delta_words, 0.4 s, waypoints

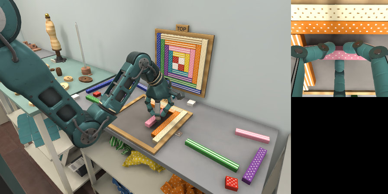R 38 434 576, 0 100 0, -93 0 -36, 23, tips 0 -17 150, 14 8 150, -22 13 153. Base. Camera 472, -2 52 86, 100 3 0

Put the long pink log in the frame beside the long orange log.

R down 14 cw 1 close 15t500498501i501501500m508496497 B501500500
